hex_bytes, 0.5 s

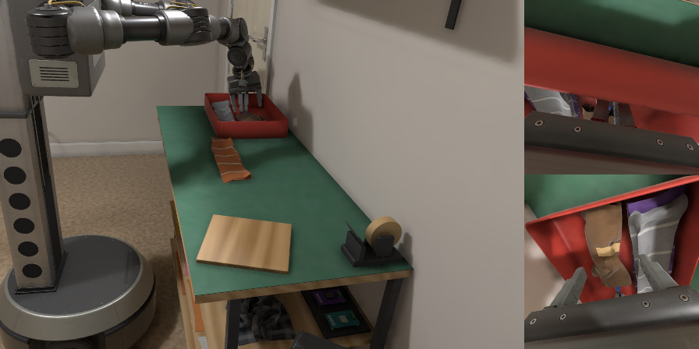R -13 506 1596, 19 96 22, -94 24 -24, 85. L -29 588 1802, 10 92 -38, 97 0 24, 9. Base. Camera 608, 4 44 90, 100 -8 0

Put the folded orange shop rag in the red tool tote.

80080080080080080039C779803841800800800EA0800800800
